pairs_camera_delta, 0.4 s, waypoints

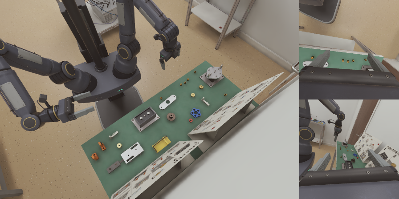R -258 7 698, 91 -35 22, 38 52 -76, 110. L 122 -225 943, 15 35 93, 71 -69 14, 110. Base. Camera 890, -4 -45 -89

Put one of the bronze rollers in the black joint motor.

R: position x=+0 y=+0 z=+0 rotation rx=+0.0 ry=+0.0 rz=+0.0 | L: position x=+18 y=+9 z=+39 rotation rx=+23.4 ry=+14.4 rz=+33.8 | base forward=+0 left=+0 turn_left=+0.0
